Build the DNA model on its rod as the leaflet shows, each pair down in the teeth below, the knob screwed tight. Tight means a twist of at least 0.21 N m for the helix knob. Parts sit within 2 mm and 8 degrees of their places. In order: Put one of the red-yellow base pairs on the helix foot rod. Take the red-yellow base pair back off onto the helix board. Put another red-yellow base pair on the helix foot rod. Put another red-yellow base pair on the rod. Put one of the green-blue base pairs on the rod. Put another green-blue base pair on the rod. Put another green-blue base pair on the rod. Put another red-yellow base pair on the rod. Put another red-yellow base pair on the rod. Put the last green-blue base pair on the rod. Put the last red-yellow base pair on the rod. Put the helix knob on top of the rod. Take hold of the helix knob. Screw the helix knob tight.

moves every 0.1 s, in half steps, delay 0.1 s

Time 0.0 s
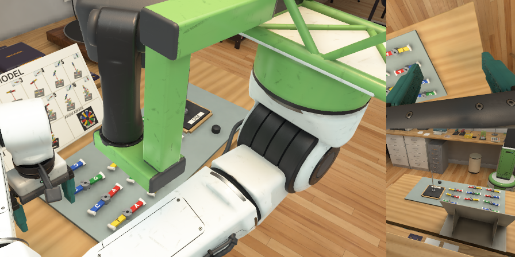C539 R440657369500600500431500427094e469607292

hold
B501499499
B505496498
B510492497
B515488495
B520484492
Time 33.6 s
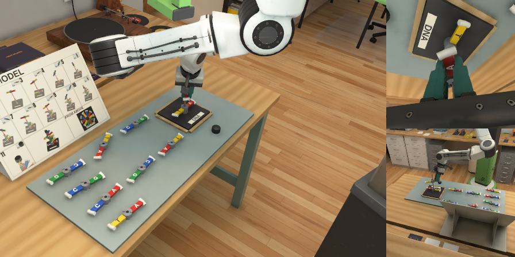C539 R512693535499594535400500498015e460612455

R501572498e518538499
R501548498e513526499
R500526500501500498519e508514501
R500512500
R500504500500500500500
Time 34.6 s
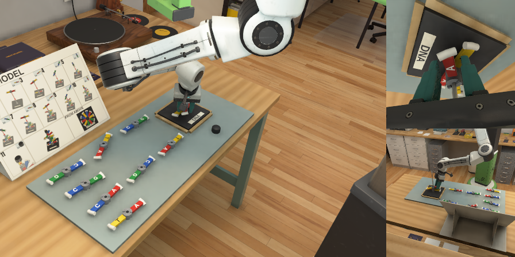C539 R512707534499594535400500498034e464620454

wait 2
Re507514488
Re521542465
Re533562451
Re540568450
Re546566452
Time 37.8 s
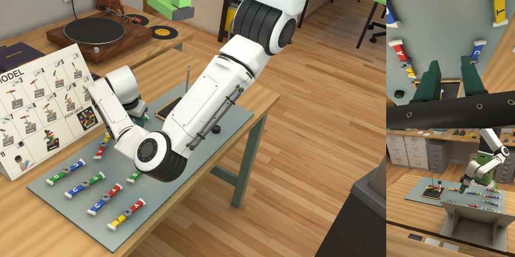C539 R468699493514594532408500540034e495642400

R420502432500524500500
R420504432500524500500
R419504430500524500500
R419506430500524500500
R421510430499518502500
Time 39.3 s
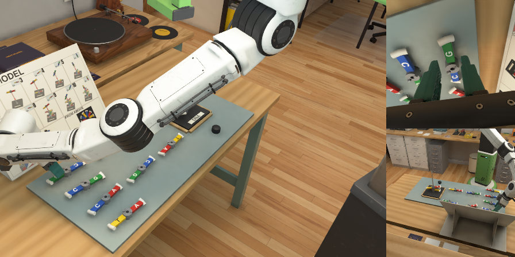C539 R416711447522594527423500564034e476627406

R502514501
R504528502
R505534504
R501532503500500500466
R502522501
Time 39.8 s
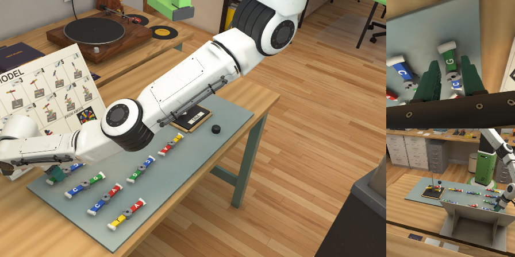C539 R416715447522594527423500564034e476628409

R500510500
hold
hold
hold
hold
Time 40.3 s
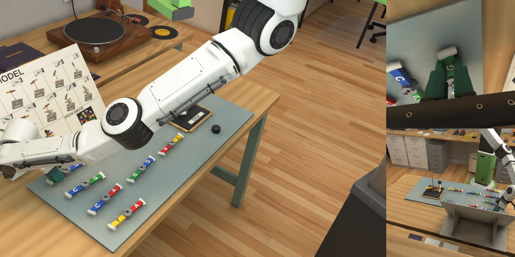C539 R416718448522594527423500564015e476629411

hold
R507478505
R514454512500504500500
R530438532500514500500e509482456
R547436550500524500500e505480463
R554438559501532498500
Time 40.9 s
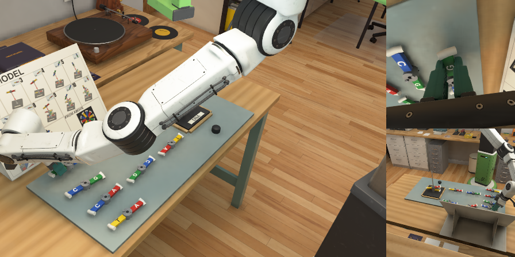C539 R419711451522594525426499567015e477628405

R551442560501536498500
R549444559501538498500
R551446560501540498500
R550448562501540498500
R550450562498538499500e475476520
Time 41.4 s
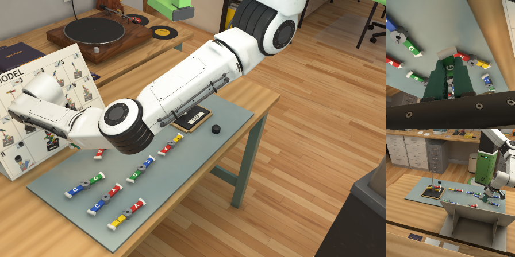C539 R433695466529594517451499587015e476623402

R552450563498538499500e473474523
R554450563501538498500e473478530
R556454564501538498500e473482534
R554454563500538500500e471478540
R555456566500538500500
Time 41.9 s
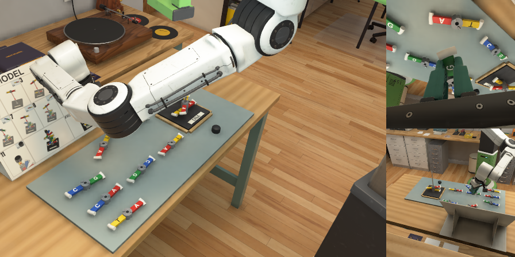C539 R446683483533594505484500599015e469618409

R557456567501538498500
R559458568501538498500
R559458568500540500500
R559460568500538500500
R560462568501538498500e477476577
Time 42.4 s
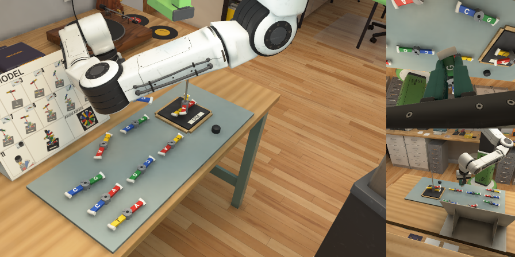C539 R462671500533594493520500598015e462613424

R562464569501538498500
R562466569500538500500
R563468572500538500500
R565470572500538500500e496476598
R566474571500538500500e495454600
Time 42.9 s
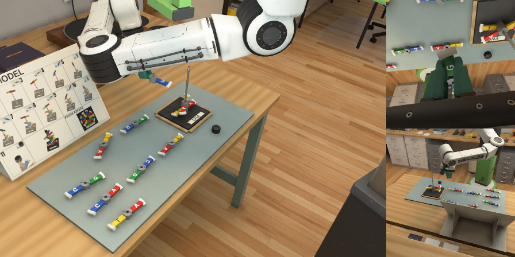C539 R478662518529594482552500585015e458608446

R566478571500538500500e503456603
R569482574501536498500e516472604
R569486574501532498500e526488599
R559492561502520501500e525492580
R544498544502510501500
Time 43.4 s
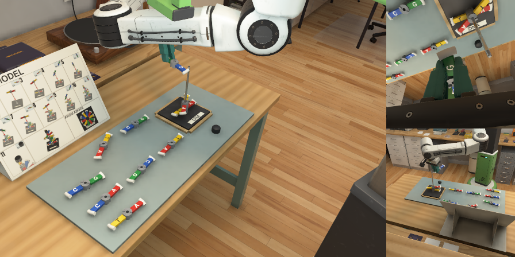C539 R494657535523594474576500565015e461599473

R522498524
hold
hold
hold
R509504510
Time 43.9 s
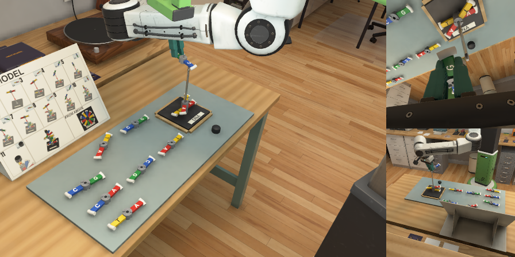C539 R502657543521594473580500560015e464599481

R519508521
R524512525
R523516523
R515520515500498500500
R510520506
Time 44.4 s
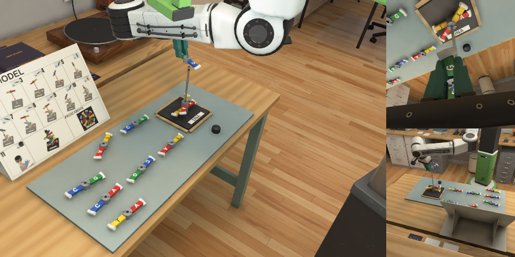C539 R505659547521594473580500560015e467601486

R506516496
R507516494
R504530495
R501548498e506518500
R500574500e512528503
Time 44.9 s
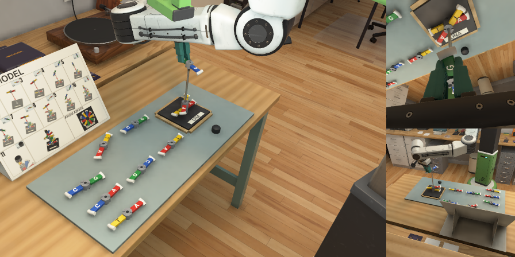C539 R508665548521594473580500561015e468604486

R499594502e518542503
R500606500e523550503
R500604500
R500596500
R500584500
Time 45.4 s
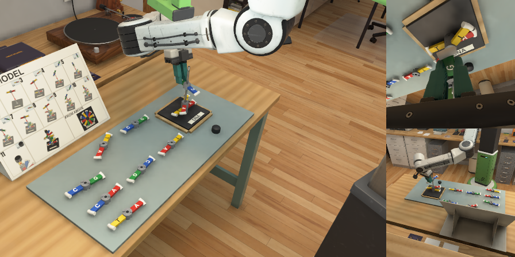C539 R508689548521594472580500560015e473615487

R500556500
R500528500500500500519
R500510500
R500504500
hold
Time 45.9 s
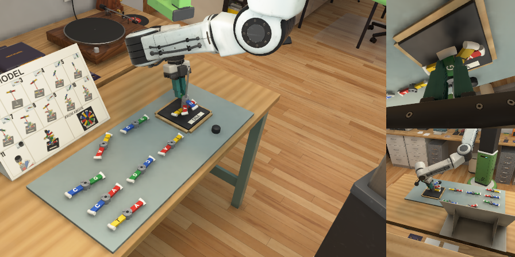C539 R508702548521594472580500560015e477622488

hold
hold
hold
hold
R492476503
R480452502500498500500e480470496
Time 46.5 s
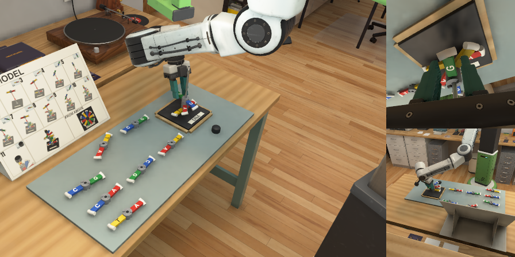C539 R508703548521594472580500561034e477622488

R459436485500488500500
R441436458500478500500
R431446437500468500500
R429462425500462500500e452488396
R430478417498460499500e463494390
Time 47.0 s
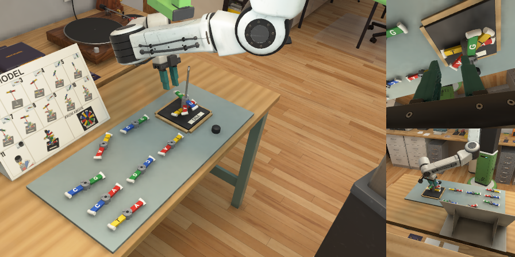C539 R496688541525594476570500571034e467615476

R432486413498460499500e473498387
R436494413500460500500e484504387
R437500411500460500500e493506387
R440506410498460499500e501506388
R441510408498460499500e509506394
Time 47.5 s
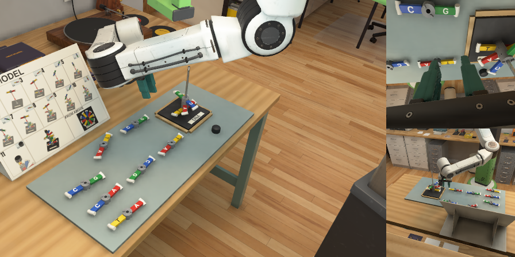C539 R480685521531594486543500590034e461615445

R442512409500460500500e517508397
R445514408500462500500e522506399
R448520407500462500500e528508406
R448522407500460500500e532508412
R449522408500460500500
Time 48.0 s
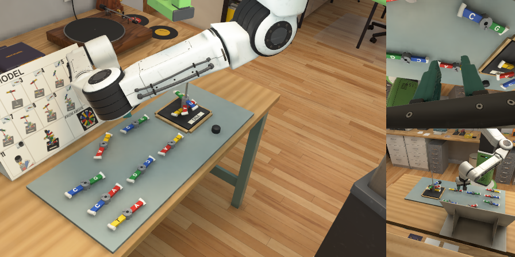C539 R464688497534594498508500600034e466617418

R451524408498460499500
R453526409497460501500
R454528407499460502500
R456530408500460500500e543508444
R458532409500460500500e539508453
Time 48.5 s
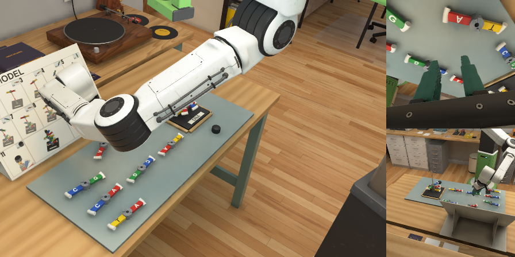C539 R450696471532594511468500595034e476620398

R459534411500462500500e538510460
R459534411499462502500
R458536409499462502500
R459538411500466500500
R466536425500476500500
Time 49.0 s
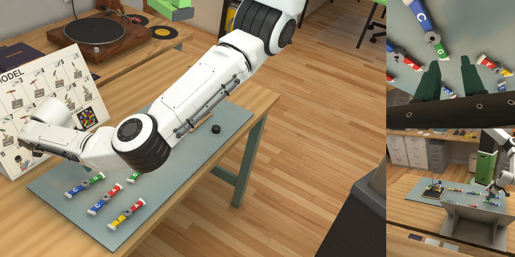C539 R438705447526594522437500577034e486623388

R474528448
R485514472499496502500
hold
hold
hold
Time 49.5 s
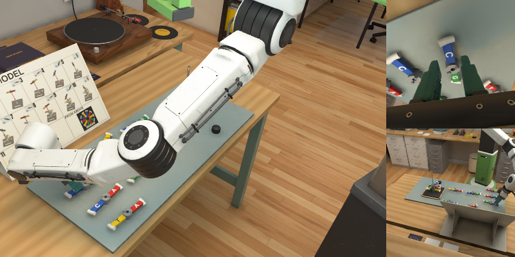C539 R433711435524594525428500569034e488626388

hold
R502514501
R503528503
R505534504e496510514
R503532503500500500466
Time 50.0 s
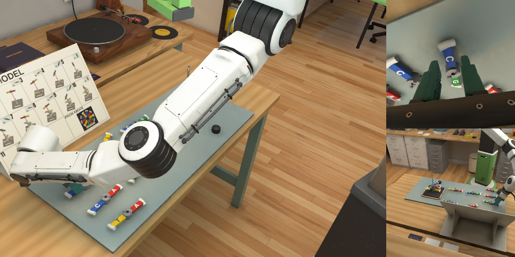C539 R433714436524594525428500570034e489627389

R500522500
R500510500
hold
hold
hold
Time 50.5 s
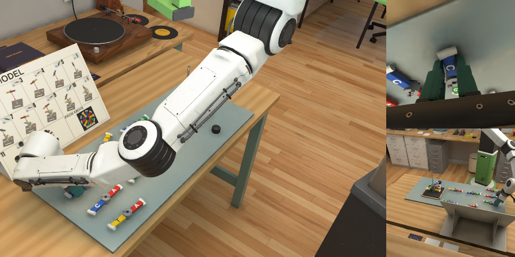C539 R433718436524594525428500570018e488628391

hold
hold
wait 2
R506480507
R512458518500502500500
R529446540500508500500
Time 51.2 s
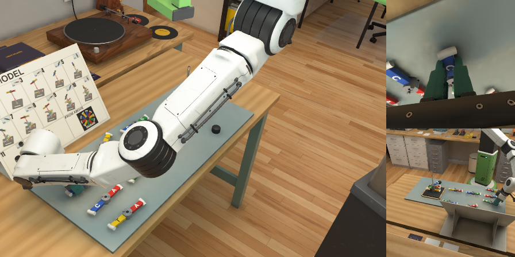C539 R434716437523594525428500570015e488628390

R547444565498516499500
R556446579499524497500e490480494
R555446581501528498500e477478503
R553448580501528498500e474480511
R555448581501528498500e471484518
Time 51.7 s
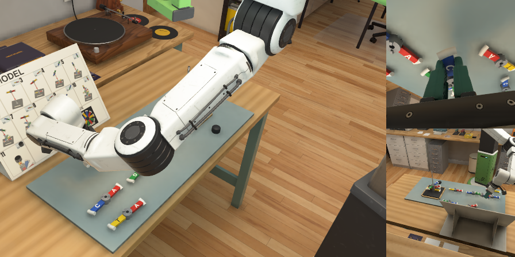C539 R446701454527594520442500581015e487623387

R554448583501530498500e467486527
R554448583500530500500e462486534
R555450581500528500500e460484540
R555452581501528498500
R554450583501528498500
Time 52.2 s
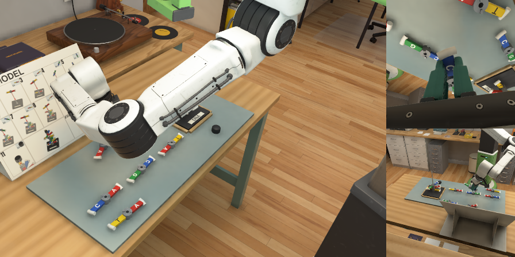C539 R461688476532594511465500594015e478619394

R554450583500528500500
R557452582500528500500
R557452582500528500500e457482573
R557452582501528498500e459480585
R555452581501528498500e463482591
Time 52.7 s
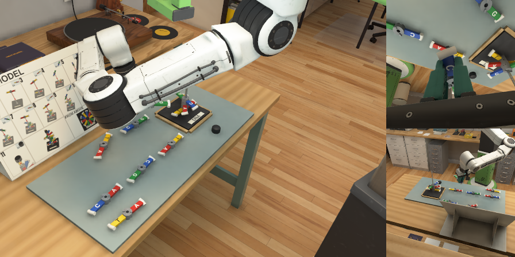C539 R476675497534594503490500600015e467615412

R555452581500528500500e467482595
R556454584502528501500e473482601
R556456584500526500500e480480606
R556456584500526500500e485478609
R559458583501526498500e494478610
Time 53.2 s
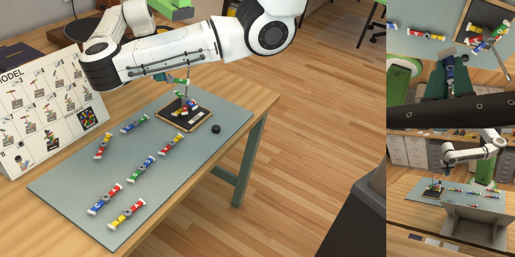C539 R489665517534594495513500599015e459610438

R557464582501522498500e501480607
R547474569502514501500
R536486549502506501500
R518494525
hold
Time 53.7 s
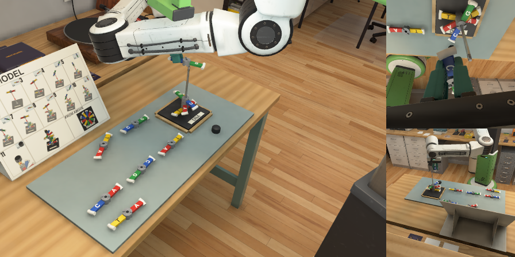C539 R503656536533594490529500596015e459606462

R500500500500500500500
hold
hold
R501504513
R504508528
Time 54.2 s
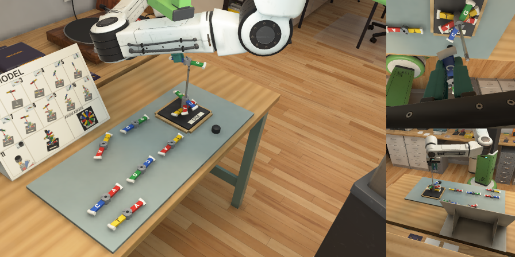C539 R503657537533594490529500596015e460606464

R505512535
R504516532
R503518523
R506520511
R508518501
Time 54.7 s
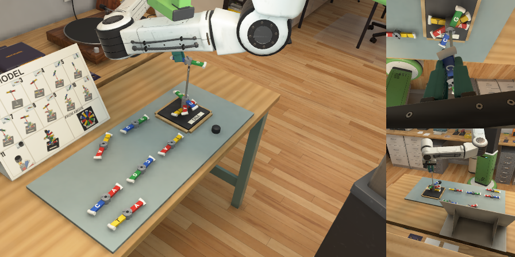C539 R504660544533594490529500596015e462607471

R507518499
R504526500e503508499
R500540500e504512500
R500562500
R501582498
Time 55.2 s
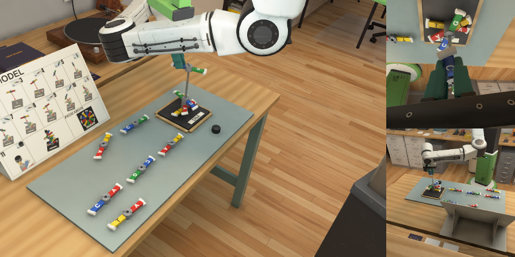C539 R505667544533594490529500596015e463610471

R500590500
R500590500
R500584500e518534503
R500574500e516526502
R500548500
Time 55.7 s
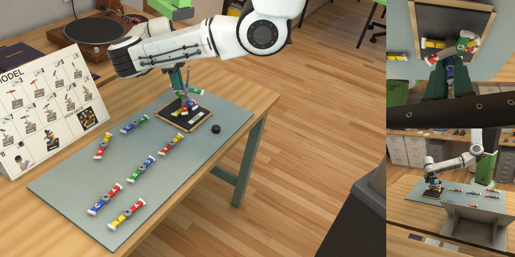C539 R505690544533594490529500596015e468621471

R500526500500500500519
R500510500
R500504500
hold
hold
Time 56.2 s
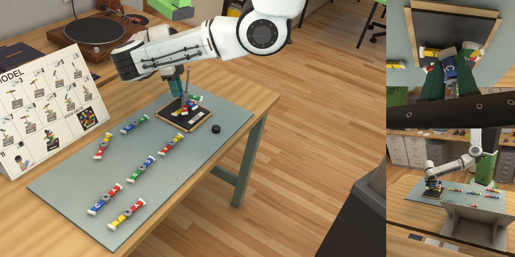C539 R505697544533594490529500596027e470624471

hold
hold
hold
R489478500
R475458498500496500500
R459454489500482500500
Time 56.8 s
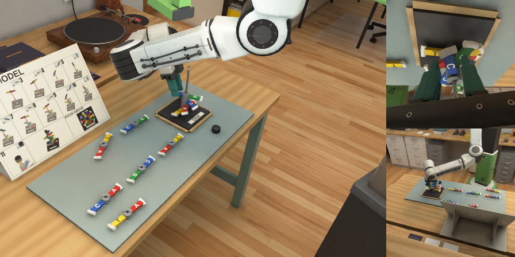C539 R504695544533594490529500596034e470623471

R451462478500468500500
R444474468500462500500e477492434
R445488464500462500500e484498433
R449502462500462500500e492506432
R450508460500462500500e498510432
